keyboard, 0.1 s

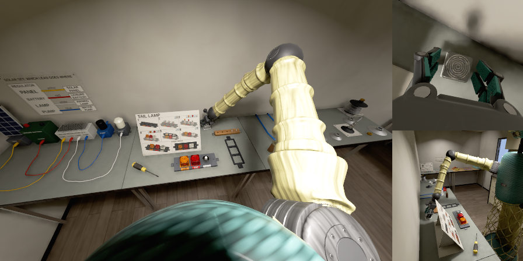R 90 762 822, -14 86 48, 95 -1 30, 78. Base. Head -22 46. Camera 808, 0 72 69, 100 0 0

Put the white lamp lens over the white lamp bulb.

> x27
